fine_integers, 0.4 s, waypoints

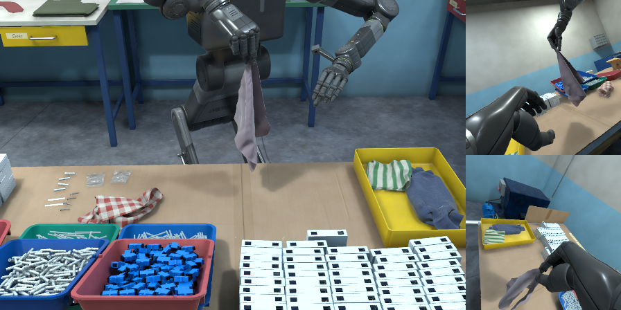R 436 -183 371, 1 19 -98, 95 31 6, 0, tips 16 40 125, 19 53 126, 7 45 63, -10 43 56, -22 41 51. L 358 83 174, 28 -67 -68, -60 43 -67, 42, tips 15 -18 124, 21 -75 125, 4 -75 125, -13 -76 122, -27 -78 110. Base. Camera 1429 -704 808, -76 36 -53, 44 90 -1
43642,-18255,37126,-17762,-24513,-2370,0,1597,3962,12506,1851,5307,12627,657,4502,6289,-1007,4319,5582,-2167,4141,5088,35845,8282,17435,-11091,26587,-12511,4225,1498,-1805,12424,2087,-7537,12526,425,-7522,12517,-1264,-7568,12153,-2746,-7767,10958,0,0,0

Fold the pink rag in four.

43635,-18238,37130,-17761,-24513,-2370,0,1667,5628,11934,1936,3772,11996,658,4511,6291,-1021,4349,5560,-2126,4140,5087,35842,8271,17438,-11083,26584,-12497,4188,1521,-1884,12444,2082,-7516,12523,423,-7530,12517,-1267,-7549,12150,-2742,-7763,10961,-7,11,-1
